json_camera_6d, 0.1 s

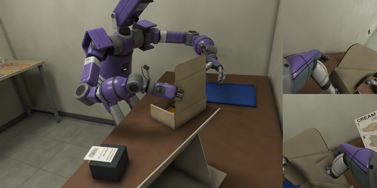R 183 -7 948, 72 17 67, 63 23 -74, 3, tips 19 31 124, 22 49 125, 3 49 126, -12 50 120. L 337 -77 1029, -56 79 -26, -65 -23 73, 96, tips 16 16 121, 21 -110 122, 4 -110 123, -13 -111 120. Base. Camera 611, -11 -90 -43
{"right": {"position": [0.183, -0.007, 0.948], "rotation": [0.277, -0.959, -0.061, 0.632, 0.230, -0.740], "gripper": 0.003, "thumb": [0.019, 0.031, 0.124], "index": [0.022, 0.049, 0.125], "middle": [0.003, 0.049, 0.126], "ring": [-0.012, 0.050, 0.120]}, "left": {"position": [0.337, -0.077, 1.029], "rotation": [-0.514, -0.575, -0.636, -0.647, -0.226, 0.728], "gripper": 0.096, "thumb": [0.016, 0.016, 0.121], "index": [0.021, -0.110, 0.122], "middle": [0.004, -0.110, 0.123], "ring": [-0.013, -0.111, 0.120]}, "base": [0.000, 0.000, 0.000]}

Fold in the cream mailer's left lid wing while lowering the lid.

{"right": {"position": [0.175, 0.003, 0.968], "rotation": [0.236, -0.972, 0.013, 0.616, 0.139, -0.775], "gripper": 0.000, "thumb": [0.018, 0.059, 0.113], "index": [0.019, 0.031, 0.116], "middle": [0.005, 0.039, 0.121], "ring": [-0.012, 0.050, 0.120]}, "left": {"position": [0.328, -0.079, 1.040], "rotation": [-0.577, -0.591, -0.564, -0.628, -0.122, 0.769], "gripper": 0.096, "thumb": [0.019, 0.014, 0.122], "index": [0.021, -0.110, 0.122], "middle": [0.004, -0.110, 0.123], "ring": [-0.013, -0.111, 0.120]}, "base": [0.000, 0.000, 0.000]}
